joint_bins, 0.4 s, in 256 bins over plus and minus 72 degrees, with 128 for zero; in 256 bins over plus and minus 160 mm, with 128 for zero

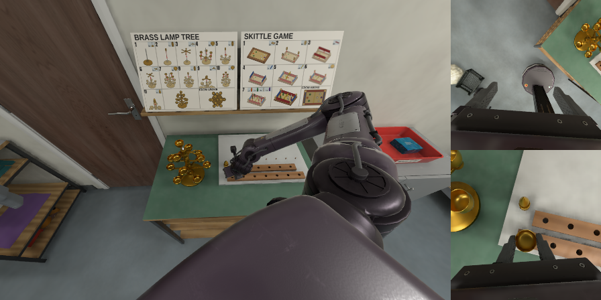R joints 75 72 -119 114 -32 -39 134, 415 -334 74, 39 -12 -91, -30 -95 0, 39. L joints 162 38 -136 111 -81 50 144, 416 231 502, 0 0 -100, 0 -100 0, 110. Torso joints 846. Base. Head -39 50. Camera 116 -49 753, 50 -40 -77, -62 -78 0

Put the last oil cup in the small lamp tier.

148 131 138 139 95 139 134 0 128 128 128 127 128 128 128 255 127 128 128 128 128 128
